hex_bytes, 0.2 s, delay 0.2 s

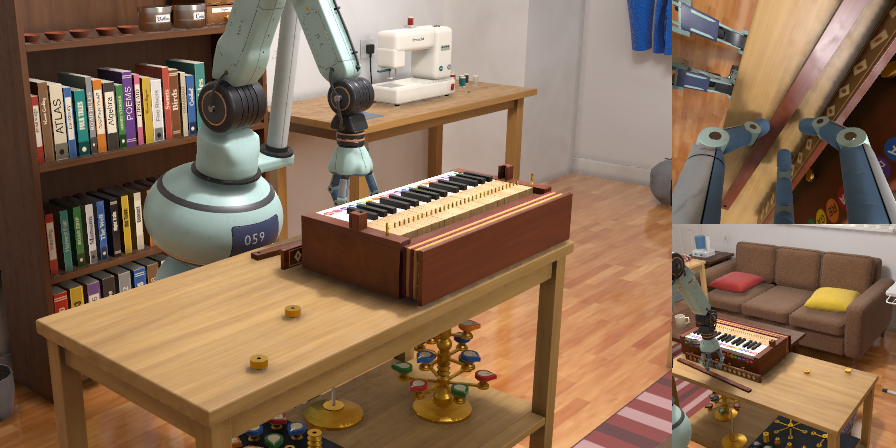R 27 553 1840, -1 100 0, 65 1 -76, 39, tips 0 -27 147, 24 14 146, -23 14 146. Base. Camera 602, 0 30 95, 100 1 0

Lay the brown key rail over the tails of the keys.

8027FD807800800800B9B800800800800800800800800800800800800
